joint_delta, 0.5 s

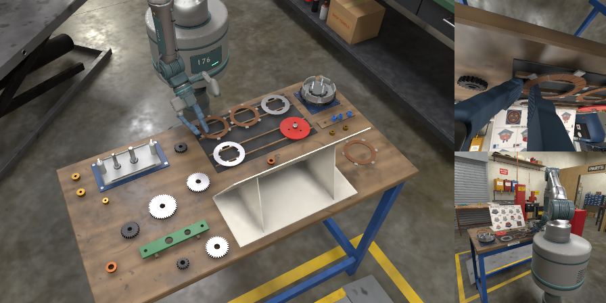R joints 37 48 132 -46 -43 15, 486 -197 19, 66 11 -74, 5 98 19, 14. Torso joints 274. Base. Camera 1384 -624 1084, -55 32 -77, 52 86 -1

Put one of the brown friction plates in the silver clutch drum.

R499475509490511516486
